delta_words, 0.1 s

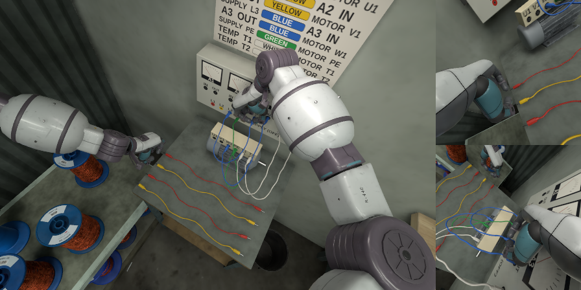R 173 589 472, 43 90 -9, -77 42 48, 0, tips 24 44 133, 27 70 135, 9 55 83. L -206 806 436, 0 100 0, -51 1 -86, 7, tips 24 -39 133, 26 -78 135, 8 -55 93. Base. Camera 879, 7 85 53, 100 -8 0

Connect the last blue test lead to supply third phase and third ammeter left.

R right 2 away 6 tipaway 0t500503499i500497499m500500500 L right 0 close 1t500500500i499499500m500500500 B500500500
